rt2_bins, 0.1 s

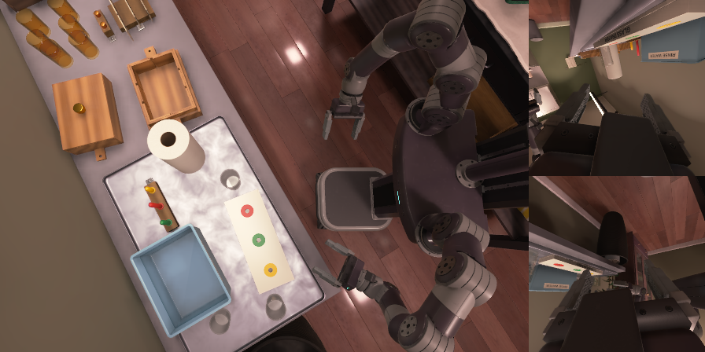R 325 -147 133, 8 68 -73, -99 -4 -14, 94. L 396 257 125, 85 -52 -7, 50 77 39, 94. Base. Camera 591 150 1123, -1 -16 -99, -100 1 1

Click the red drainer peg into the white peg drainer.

0 128 128 128 128 128 128 0 128 128 128 128 128 128 0 128 128 128
